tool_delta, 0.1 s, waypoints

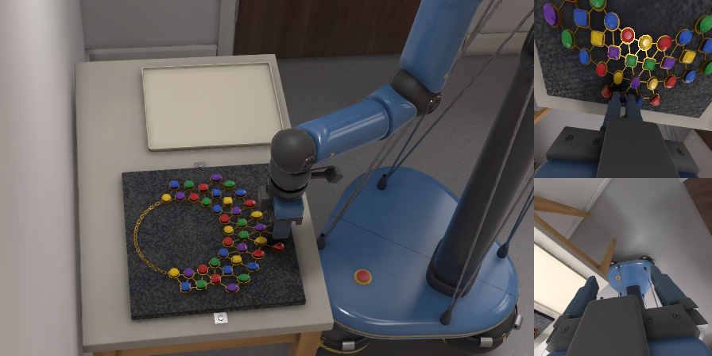R 83 1246 1545, 0 100 0, 44 0 90, 94. L 144 1347 942, 0 100 0, -14 0 99, 13. Base. Camera 1387, 7 79 62, 100 -9 0

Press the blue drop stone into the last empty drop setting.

R500499499 L500500520500500499487 B500500500
